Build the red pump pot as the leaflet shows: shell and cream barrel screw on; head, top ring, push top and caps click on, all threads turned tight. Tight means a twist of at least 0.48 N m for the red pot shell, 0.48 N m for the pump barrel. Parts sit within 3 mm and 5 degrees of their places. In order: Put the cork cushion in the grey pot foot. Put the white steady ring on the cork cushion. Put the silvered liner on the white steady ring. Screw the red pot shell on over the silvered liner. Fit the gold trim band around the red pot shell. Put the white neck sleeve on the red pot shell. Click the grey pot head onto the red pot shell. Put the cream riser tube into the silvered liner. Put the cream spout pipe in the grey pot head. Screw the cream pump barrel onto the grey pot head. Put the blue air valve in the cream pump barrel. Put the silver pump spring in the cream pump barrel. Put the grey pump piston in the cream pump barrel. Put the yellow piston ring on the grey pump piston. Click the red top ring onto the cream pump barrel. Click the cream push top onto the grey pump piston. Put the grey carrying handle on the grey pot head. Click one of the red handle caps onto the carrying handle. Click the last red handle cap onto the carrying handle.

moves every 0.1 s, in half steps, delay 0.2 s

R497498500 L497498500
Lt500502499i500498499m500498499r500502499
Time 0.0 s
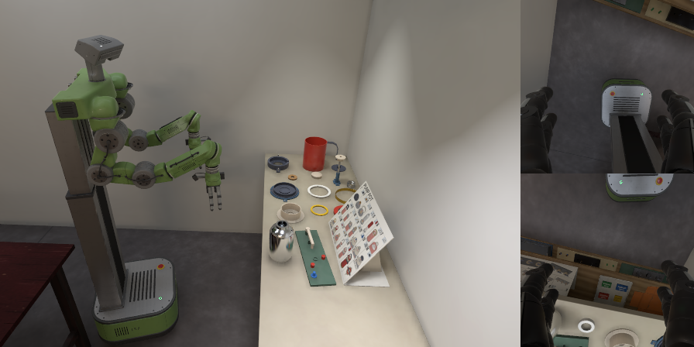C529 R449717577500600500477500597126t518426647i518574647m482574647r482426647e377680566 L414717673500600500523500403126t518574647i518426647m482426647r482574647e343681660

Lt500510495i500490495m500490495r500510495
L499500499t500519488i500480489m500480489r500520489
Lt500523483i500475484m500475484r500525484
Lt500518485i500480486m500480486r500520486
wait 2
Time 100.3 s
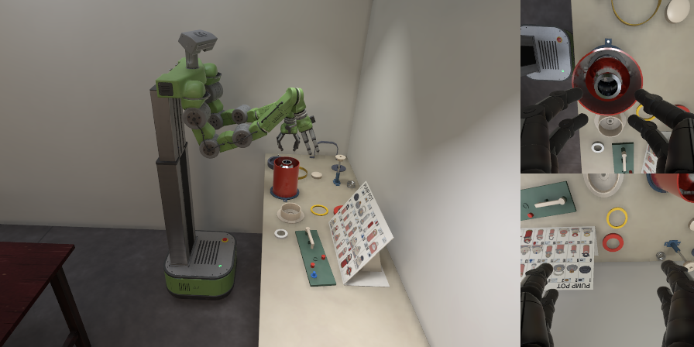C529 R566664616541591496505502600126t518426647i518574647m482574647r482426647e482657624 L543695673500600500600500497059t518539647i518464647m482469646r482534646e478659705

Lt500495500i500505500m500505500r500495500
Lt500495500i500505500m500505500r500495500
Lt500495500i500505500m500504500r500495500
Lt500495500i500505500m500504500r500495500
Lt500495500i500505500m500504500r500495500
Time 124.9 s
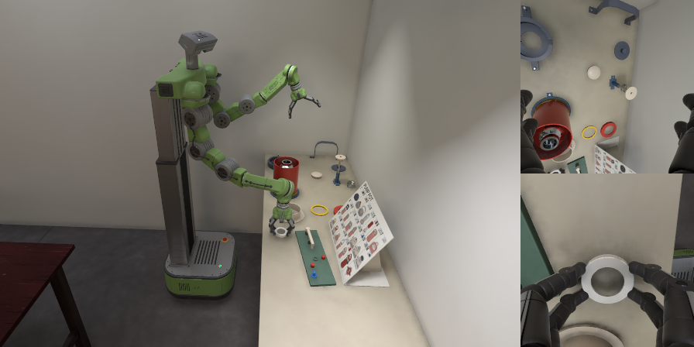C529 R531759573500600500401500512049t519468646i518533646m482532646r482468646e463694610 L572662729541591500591459497126t519592635i518409635m482408635r482592635e484651729

R517424560
R522422573
R523422580
R525422581
R525422581
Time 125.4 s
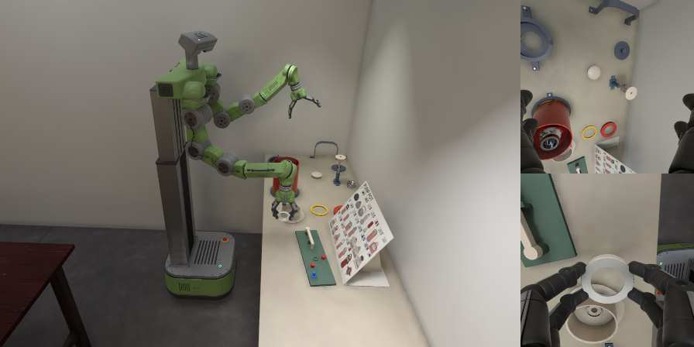C529 R535740586501600499401501512049t519468646i518533646m482532646r482468646e464688616 L572662729541591500591459497126t519592635i518409635m482408635r482592635e484651729

R525422581
R525422581
R525424581
R525424581
R521430586
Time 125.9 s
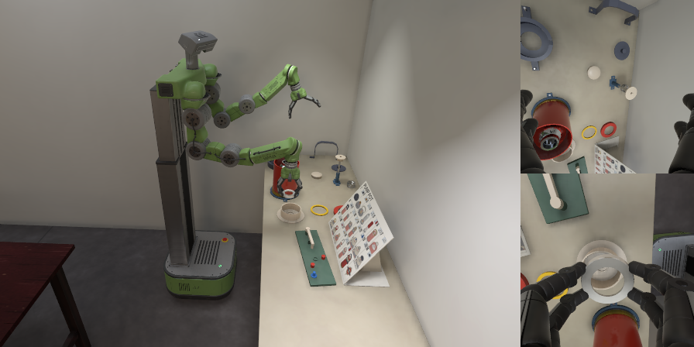C529 R542720607500600500401500512049t519468646i518533646m482532646r482468646e470678622 L572662729541591500591459497126t519592635i518409635m482408635r482592635e484651729

R516436590500500500500
R512446597
R508456602
R501474609
R494490610
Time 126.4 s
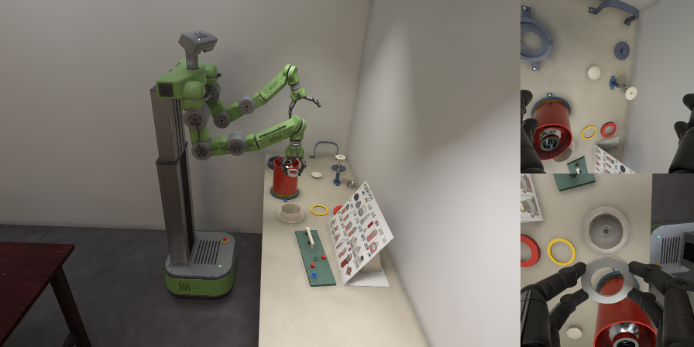C529 R548704630500600499401500512049t519468646i518533646m482532646r482468646e475667631 L572662729541591500591459497126t519592635i518409635m482408635r482592635e484651729

R489506611
R487516606
R484528601
R481534592
R482530571
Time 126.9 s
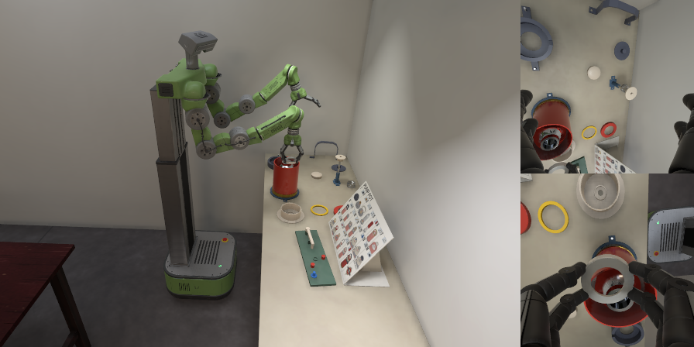C529 R546704659500600499401500512049t519468646i518533646m482532646r482468646e476669643 L572662730541591500591459497126t519592635i518409635m482408635r482592635e484651729

R487522548
R492510523
hold
hold
hold
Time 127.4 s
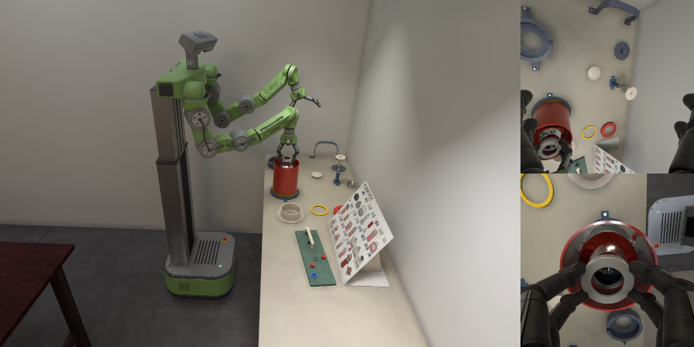C529 R544710673500600499401500512049t519468646i518533646m482532646r482468646e475674648 L572662730541591500591459497126t519592635i518409635m482408635r482592635e484651729

hold
hold
R497498497
hold
hold
R497500497
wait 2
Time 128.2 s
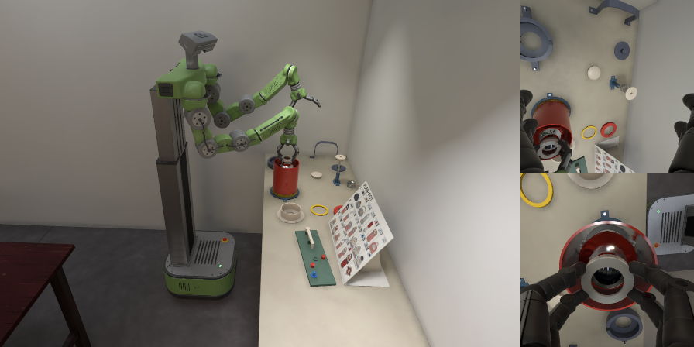C529 R544710673500600500401500512049t519468646i518533646m482532646r482468646e475674648 L572662730541591500591459497126t519592635i518408635m482408635r482592635e484651729

R496508499
R496518499
R496522499
R499520499e501510499
R499516499e499504499
